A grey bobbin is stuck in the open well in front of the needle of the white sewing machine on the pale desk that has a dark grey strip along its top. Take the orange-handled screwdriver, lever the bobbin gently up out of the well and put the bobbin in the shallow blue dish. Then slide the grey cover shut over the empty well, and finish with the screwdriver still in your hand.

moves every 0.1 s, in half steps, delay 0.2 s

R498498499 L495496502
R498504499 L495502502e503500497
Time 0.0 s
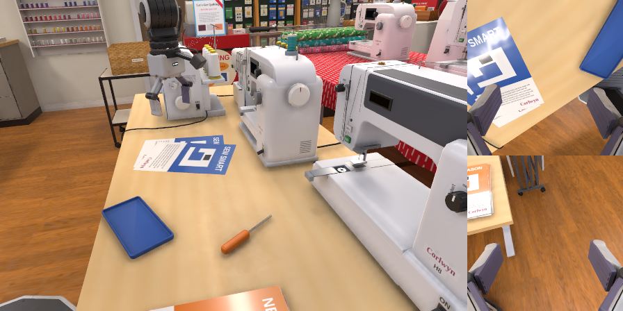C527 R394550229580560495495498400096e327443230 L461558429500600500446500416096e418472487

R498518499e504522502 L495516502e503514499
R496538500e504540502 L497534503e503532499
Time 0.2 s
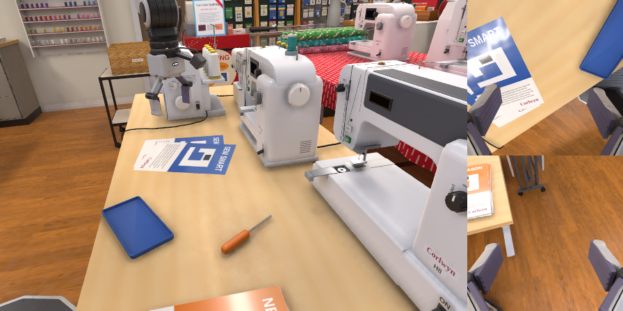C527 R394550229580560495495498400096e327443230 L461558429500600500446500416096e418472487

R497550501e506552501 L497548503e508532492
R497556501e508556501 L497554503e509528489
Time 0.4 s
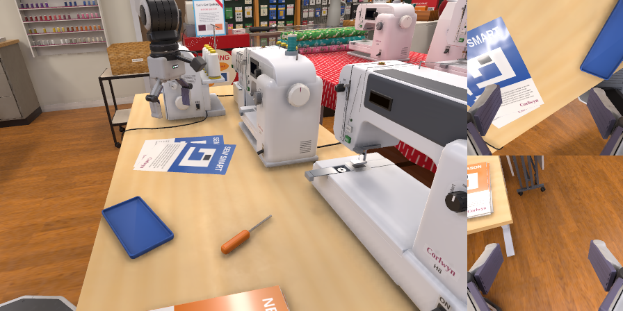C527 R394553229580560495495498400096e327444230 L461561429500600500446500416096e418473487

R498552499e506554501 L495550502e508530491
R496540498e499544502 L496538500e497552503
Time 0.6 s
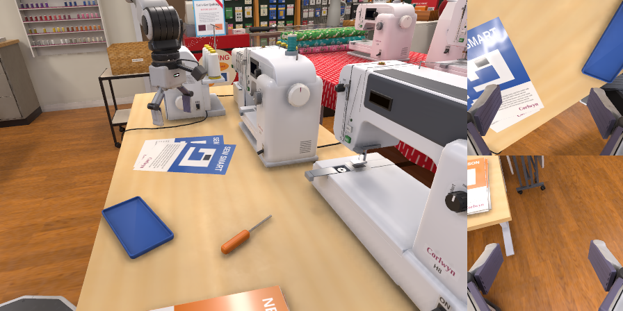C527 R394558229580560495495498400096e328449230 L461566429500600500446500416096e418477487

R496520500 L496518500e494540508
Le497516503
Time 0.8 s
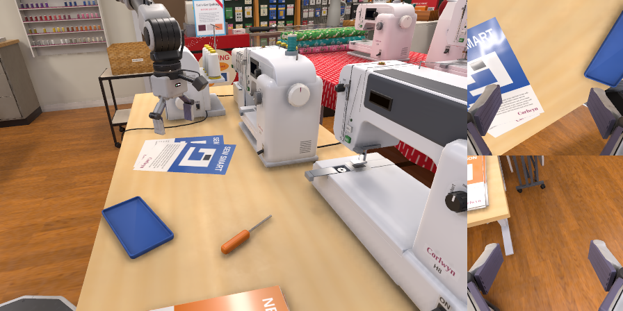C527 R395563229580560495495498400096e328454230 L461571429500600500446500416096e419480486

hold
L494498504
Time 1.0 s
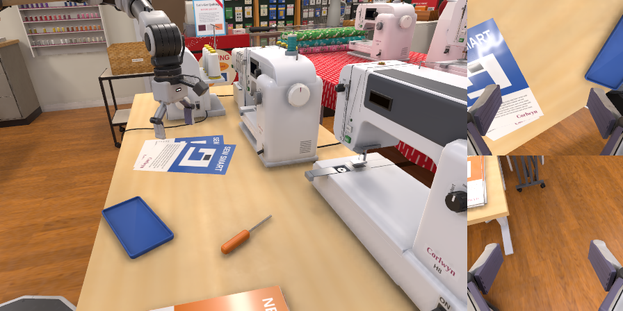C527 R394565229580560495495498400096e327457230 L461573429500600500446500416096e418487487

hold
hold
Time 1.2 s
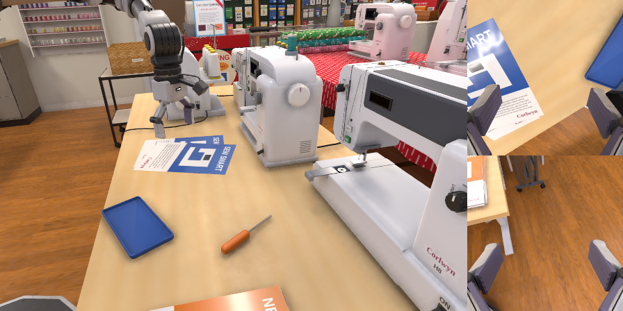C527 R394565229580560495495498400096e327457230 L461573429500600500446500416096e418486487

L491498520514502502460
L488498532529502504460
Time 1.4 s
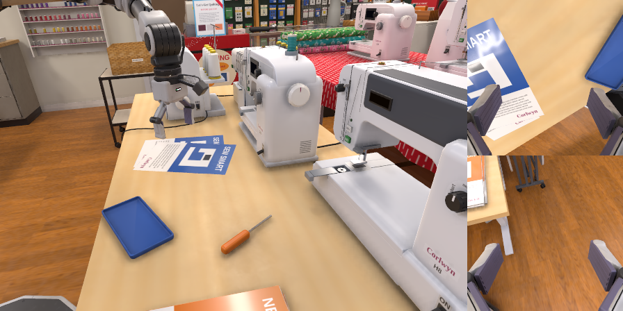C527 R394565229580560495495498400096e327457230 L461573429500600500446500416096e418487487

L488500508533500505461
L489506465524494504500
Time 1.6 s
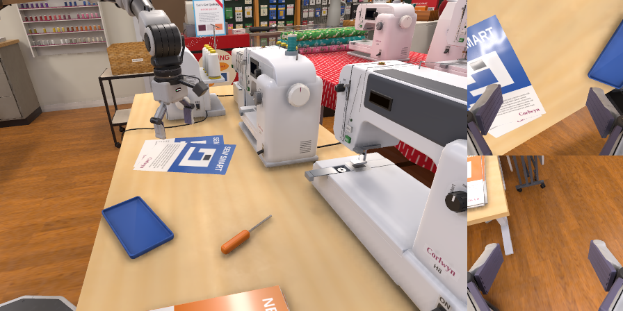C527 R394565230580560495495498400096e327457230 L461573431499600506446504416088e419484486

L488514423512486503500
L486520398498480504500
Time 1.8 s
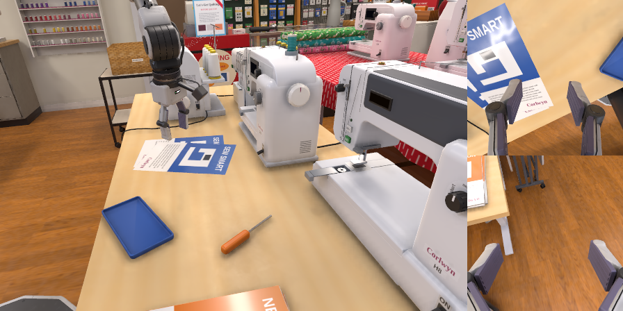C527 R394564230580560495495498400096e327457230 L460574432497599516446512417055e426472477

L486522387487476505500
L486522387481476505500
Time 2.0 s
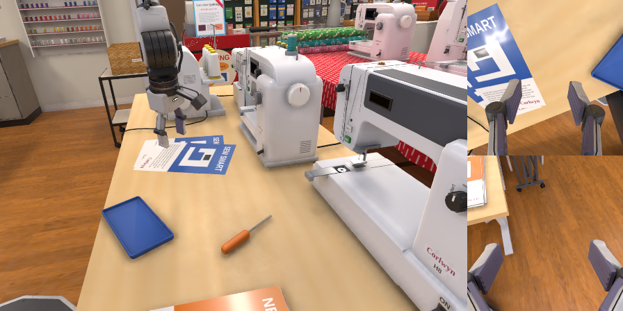C527 R394565229580560495495498400096e327457230 L459576423495598520450515415055e436460457

L489522384477474503500
L492520383475474502500
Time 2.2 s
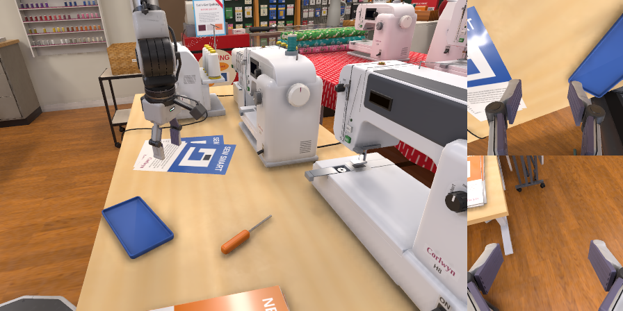C527 R394565229580560495495498400096e327457230 L458578412492598516457511411055e441455440

L499518382472474499500
L507516385471476496500
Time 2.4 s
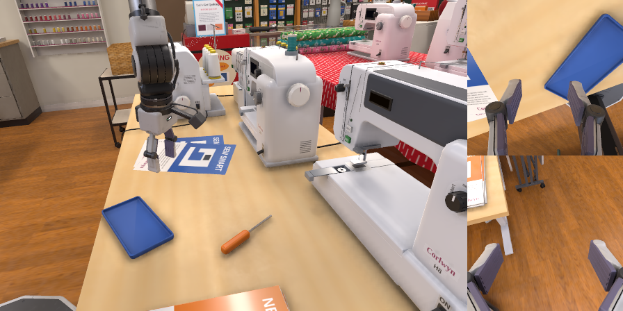C527 R394565229580560495495498400096e327457230 L457581401490599509464505407055e444454426

L520516393471478492500
L532514403473478486500
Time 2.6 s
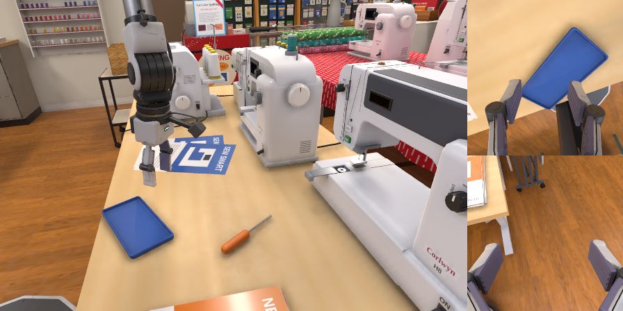C527 R394565229580560495495498400096e327457230 L457583390490600500472497404056e445455415

L555512415479476473500
L575510424484474462500
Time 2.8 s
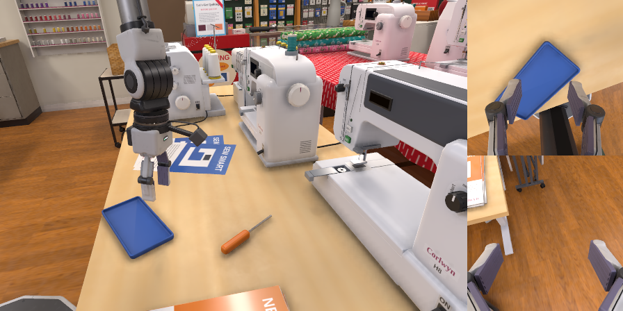C527 R394565229580560495495498400096e327457230 L459585379493599491479490403055e445456405

L589506430486472457500
L590500434487472455500
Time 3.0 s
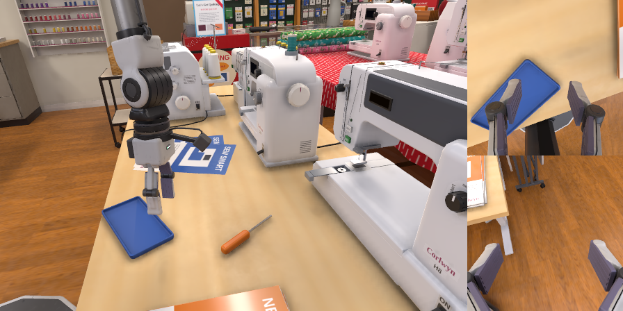C527 R394565229580560495495498400096e327457230 L464587371503599486485486402055e444457398

L580496452492472459500
L567498471499472467500
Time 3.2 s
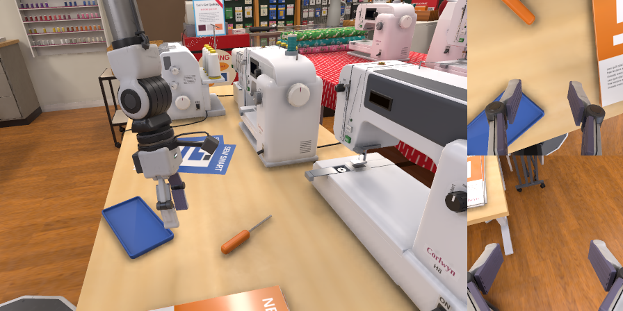C527 R394565229580560495495498400096e327457230 L473588363518597483492484402056e444460390

L557502485506472472500
L547506497510470476500
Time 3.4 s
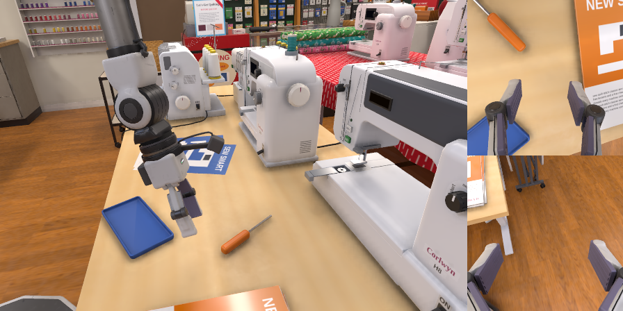C527 R394565229580560495495498400096e327457230 L480589358531593483499483401055e442462384

L541506507516464479500
L535508515520460480500
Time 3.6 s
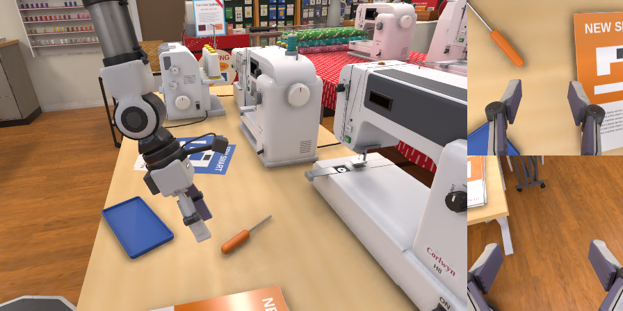C527 R394565229580560495495498400096e327457230 L485589357540591489507485401055e441465379

L525510522521452481500
L514514523521444483500
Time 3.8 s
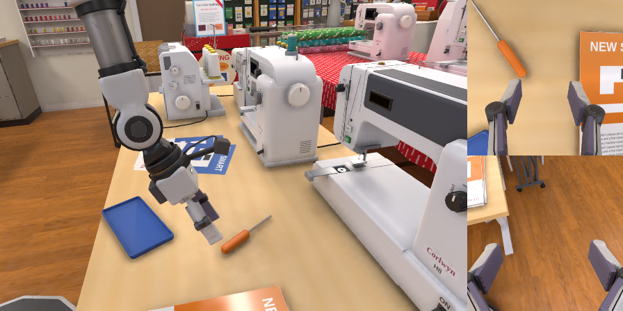C527 R394565229580560495495498400096e327457230 L488591358547588499518490402055e440468374

R499498502 L502516520520440485500
L493518516516440488500
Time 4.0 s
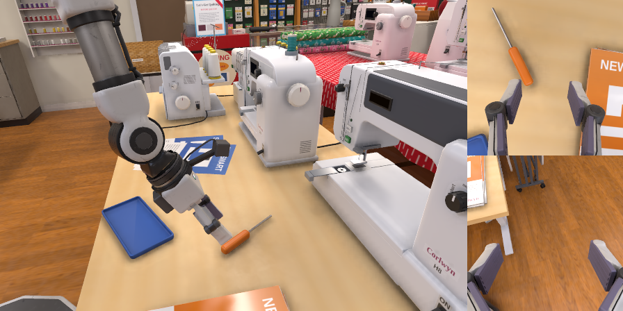C527 R394565229580560495495498400096e327457230 L491592359551585513532496405055e438471369

L489514510512448488500
L488510508507458490500
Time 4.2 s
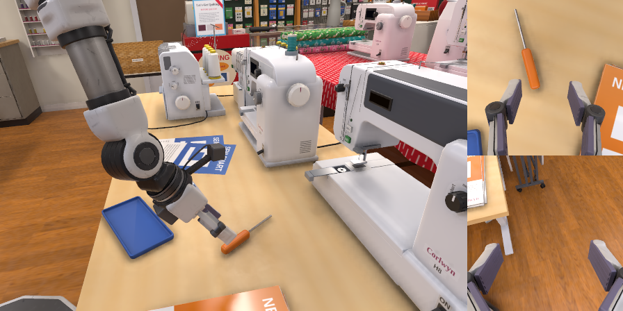C527 R394565229580560495495498400096e327457230 L491594361551581529550499414055e437476364

L491504505505474493500
hold
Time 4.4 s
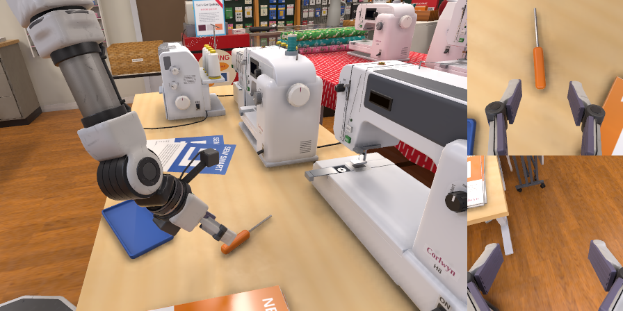C527 R394565229580560495495498400096e327457230 L489596361548578540564500423056e435481360

hold
hold
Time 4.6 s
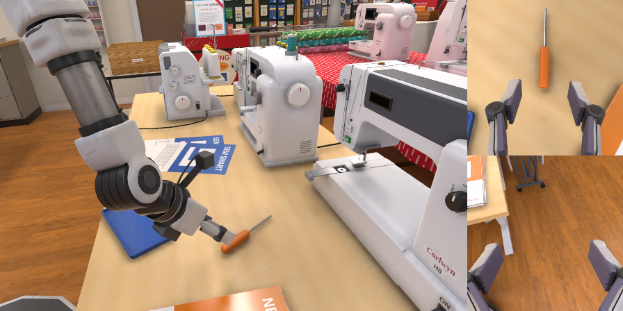C527 R394565229580560495495498400096e327457230 L488596362546577545570500429056e434484359

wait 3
L498498504
L498498505
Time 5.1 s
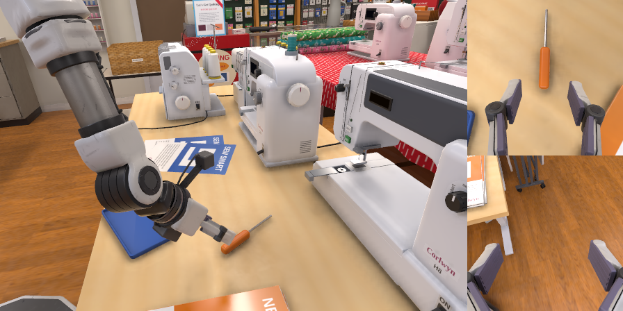C527 R394565229580560495495498400096e327457230 L489596362546576545570500429055e434484358

hold
hold
L499498502
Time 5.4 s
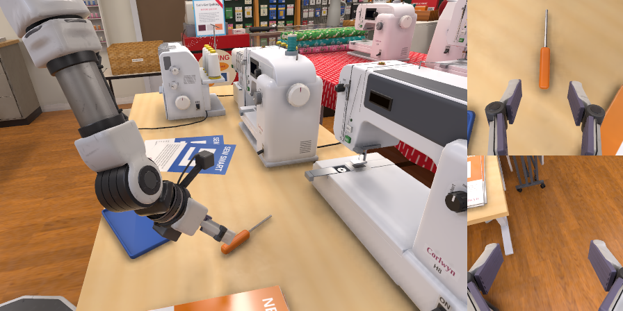C527 R394565229580560495495498400096e327457230 L488596362546576545570500429055e434484358

L501498503
L509512510
L517530521
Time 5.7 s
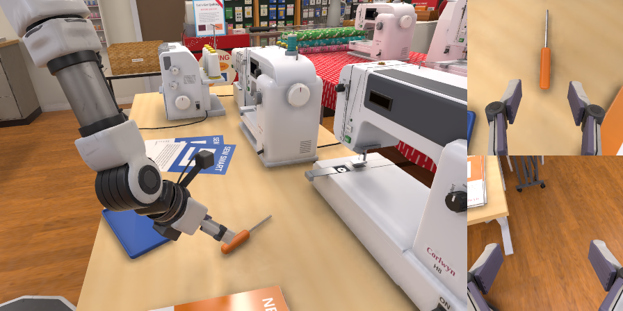C527 R394565229580560495495498400096e327457230 L488596362546577545570500429055e434484358

L525546528
L529552532
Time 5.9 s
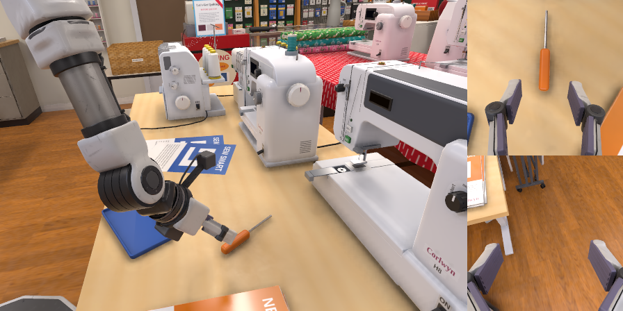C527 R394565229580559495495498400096e327457230 L490598363546576545570500429055e434485359

L528548532
L523538527
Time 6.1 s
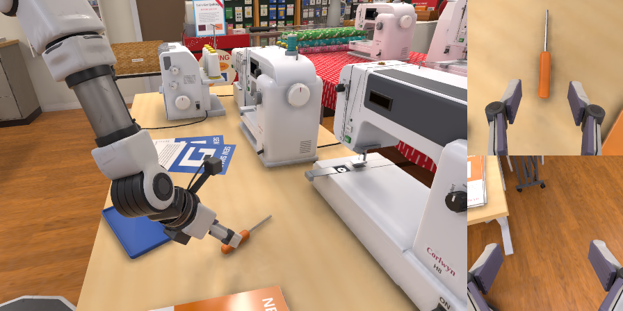C527 R394565229580560495495498400096e327457230 L492602365545577546570501429055e436489361

L516526518
L510518513
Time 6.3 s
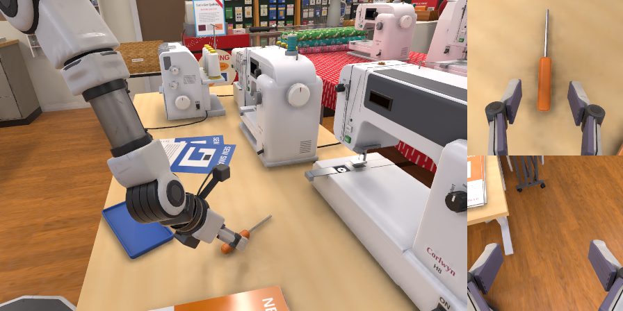C527 R394565229580560495495498400096e327457230 L495607368545577546570501429056e438495364

L505510509
L502504505
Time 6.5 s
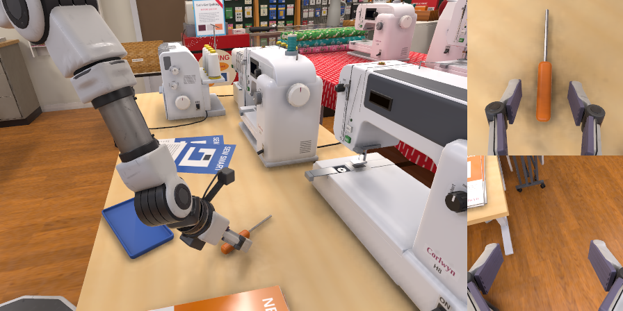C527 R394565229580560495495498400096e327457230 L497610370545577546570501429056e439498365

hold
L497498501498500499460
